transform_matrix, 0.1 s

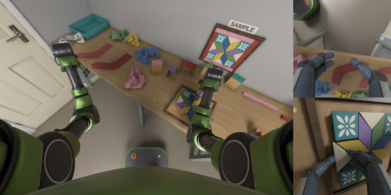R 522 -374 31, -24 16 -96, -78 55 29, 28, tips 0 -23 146, 12 21 146, -12 21 146. L 648 437 163, 16 -14 -98, 54 84 -3, 40, tips 0 29 145, 12 -28 146, -12 -28 147. Base. Head 0 60. Camera 101 0 747, 50 0 -87, 0 -100 0
right matrix: -0.574 -0.782 -0.242 0.522 -0.819 0.552 0.159 -0.374 0.009 0.290 -0.957 0.031; gripper: 0.028; thumb: 0.000 -0.023 0.146; index: 0.012 0.021 0.146; middle: -0.012 0.021 0.146
left matrix: -0.826 0.540 0.164 0.648 0.523 0.841 -0.136 0.437 -0.211 -0.026 -0.977 0.163; gripper: 0.040; thumb: 0.000 0.029 0.145; index: 0.012 -0.028 0.146; middle: -0.012 -0.028 0.147
base: 0.000 0.000 0.000
head: 0.000 1.046

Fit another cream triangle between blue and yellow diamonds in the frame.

right matrix: -0.574 -0.782 -0.242 0.522 -0.819 0.551 0.159 -0.374 0.009 0.290 -0.957 0.031; gripper: 0.013; thumb: 0.000 -0.015 0.144; index: 0.012 0.016 0.145; middle: -0.012 0.015 0.144
left matrix: -0.826 0.540 0.164 0.651 0.523 0.841 -0.136 0.439 -0.211 -0.026 -0.977 0.164; index: 0.012 -0.029 0.146
head: 0.003 1.046
